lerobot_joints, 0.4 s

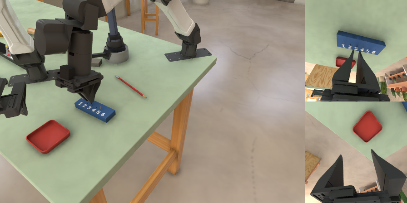R joints 0 21 78 78 89 -2, 397 -297 128, 7 2 -100, -4 100 1, 75. L joints 61 43 62 58 93 14, 295 -125 49, 20 -24 -95, 72 69 -2, 13. Camera 792 -89 451, -71 22 -67, 29 96 1
{"right_j1.pos": 0.3, "right_j2.pos": 20.8, "right_j3.pos": 77.7, "right_j4.pos": 77.6, "right_j5.pos": 89.1, "right_j6.pos": -2.0, "right_grip.pos": 100, "left_j1.pos": 61.0, "left_j2.pos": 43.0, "left_j3.pos": 61.5, "left_j4.pos": 57.8, "left_j5.pos": 93.4, "left_j6.pos": 14.4, "left_grip.pos": 18}

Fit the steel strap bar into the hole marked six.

{"right_j1.pos": 0.3, "right_j2.pos": 20.8, "right_j3.pos": 77.7, "right_j4.pos": 77.6, "right_j5.pos": 89.1, "right_j6.pos": -2.0, "right_grip.pos": 100, "left_j1.pos": 62.7, "left_j2.pos": 44.1, "left_j3.pos": 58.3, "left_j4.pos": 60.0, "left_j5.pos": 94.2, "left_j6.pos": 15.4, "left_grip.pos": 18}
